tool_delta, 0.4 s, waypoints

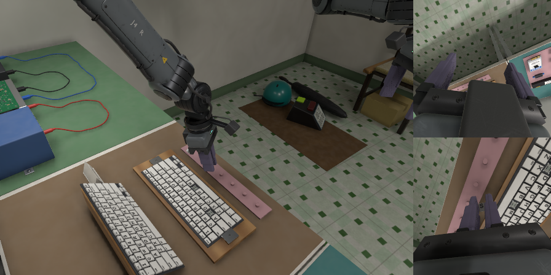R 18 532 538, 21 98 -6, -27 0 -96, 15. L 432 321 525, -7 100 -7, 0 -7 -100, 94. Base. Camera 569, 1 63 77, 100 -2 0

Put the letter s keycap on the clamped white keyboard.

R510538501485511553496 L500500500 B500500500
